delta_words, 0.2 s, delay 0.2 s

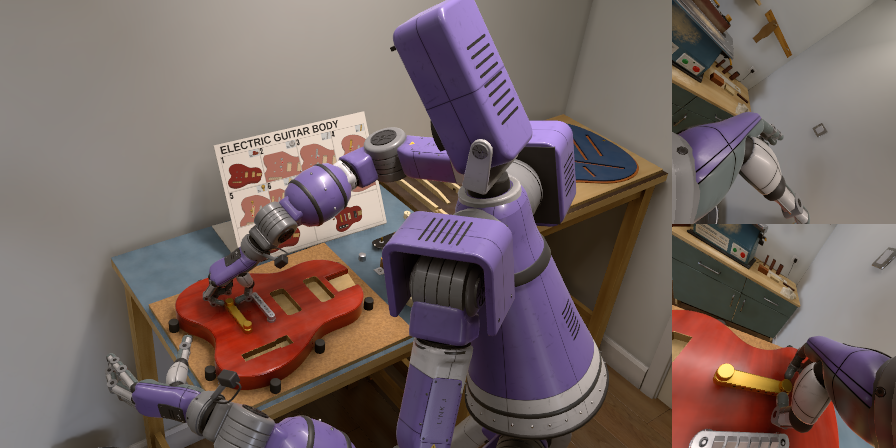R -176 1117 1250, 1 100 1, -97 1 -23, 12, tips 17 28 107, 18 65 108, 7 44 69, -10 41 61. L -248 872 859, -32 0 95, 94 -12 31, 96, tips 15 12 123, 21 -106 124, 4 -106 125, -13 -107 122. Base. Camera 1181, 3 58 81, 100 -5 0

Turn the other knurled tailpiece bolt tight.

R left 3 away 1 tipnear 1 ccw 30 close 1t501501500i500500500m500499505r500499505 L right 0 B500500500
